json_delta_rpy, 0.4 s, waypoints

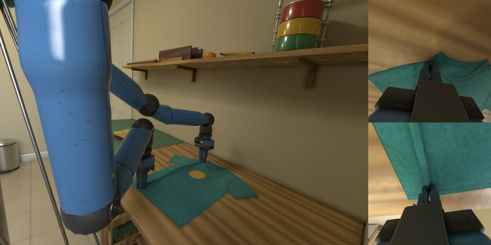R 299 52 15, 0 -1 -100, 19 -98 1, 8. L 676 125 15, 0 0 -100, 19 -98 0, 8. Base. Camera 66 -513 397, 58 79 -21, 82 -57 8

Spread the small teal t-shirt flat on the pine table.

{"right": {"position": {"x": -0.2, "y": -1.0, "z": -3.2}, "rotation": {"roll": -0.1, "pitch": 0.1, "yaw": 0.0}}, "left": {"position": {"x": -0.1, "y": 0.0, "z": -2.3}, "grip": 0.05}, "base": {"forward": 0.0, "left": 0.1, "turn_left": 0.0}}
